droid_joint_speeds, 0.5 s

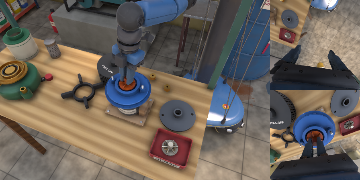R joints 29 23 89 0 -102 0, 535 -470 188, 15 -9 -98, 49 87 0, 17. L joints -24 52 63 0 -115 24, 637 -38 327, 0 0 -100, 0 100 0, 94. Torso joints 834. Base. Camera 973 -350 716, -59 -13 -80, -15 99 -4

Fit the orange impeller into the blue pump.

[0.00, -0.01, -0.14, 0.00, 0.14, 0.00, 0.99, 0.00, 0.01, -0.03, 0.00, 0.02, 0.00, 0.00, 0.000, 0.000, 0.000, 0.000]
